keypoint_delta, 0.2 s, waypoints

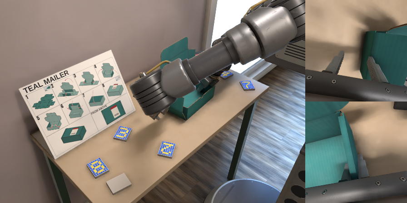R 246 857 1176, -32 91 27, 66 0 75, 9. L 45 814 950, 25 81 53, 62 -55 56, 58. Camera 875, 0 62 78, 100 0 0

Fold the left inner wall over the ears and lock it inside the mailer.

R500507496504498514493498500 L511501509518466516518490526
